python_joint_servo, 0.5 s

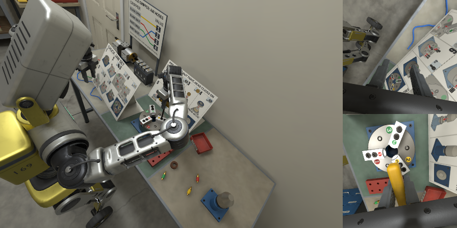R joints 111 25 -102 77 -71 92 137, 509 -124 229, 0 0 -100, 100 6 0, 17. L joints 109 73 -88 130 108 -102 -10, 309 270 212, 0 0 -100, 94 35 0, 43. Torso joints 427. Base. Camera 54 -445 820, 57 33 -75, 69 -69 21
right.servo_j([1.946, 0.440, -1.774, 1.337, -1.233, 1.614, 2.383])
right.gripper.move(0.017)
left.servo_j([1.906, 1.275, -1.536, 2.277, 1.879, -1.777, -0.173])
left.gripper.move(0.043)
torso.move(0.427)
base.move(0.000, 0.000, 0.000)

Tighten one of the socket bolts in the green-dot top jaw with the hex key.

right.servo_j([1.952, 0.389, -1.652, 1.305, -1.245, 1.724, 1.570])
right.gripper.move(0.000)
